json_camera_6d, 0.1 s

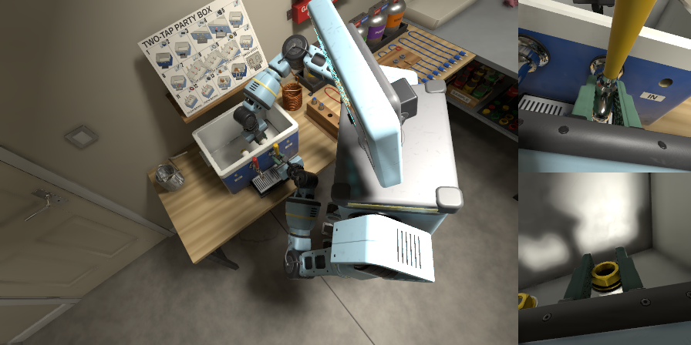R 13 -157 1147, 35 32 88, 76 -64 -7, 30. L 81 -69 1069, -47 -47 74, 81 -57 15, 23. Base. Camera 1079, -16 -46 -87
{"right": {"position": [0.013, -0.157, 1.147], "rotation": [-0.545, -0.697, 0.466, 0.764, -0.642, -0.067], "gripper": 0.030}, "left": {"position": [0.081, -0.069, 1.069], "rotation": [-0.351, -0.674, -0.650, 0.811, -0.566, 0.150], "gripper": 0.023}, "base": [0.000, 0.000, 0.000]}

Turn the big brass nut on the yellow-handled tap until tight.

{"right": {"position": [0.015, -0.158, 1.146], "rotation": [-0.541, -0.701, 0.464, 0.655, -0.698, -0.290], "gripper": 0.000}, "left": {"position": [0.081, -0.070, 1.070], "rotation": [-0.347, -0.678, -0.648, 0.816, -0.559, 0.147], "gripper": 0.000}, "base": [0.000, 0.000, 0.000]}
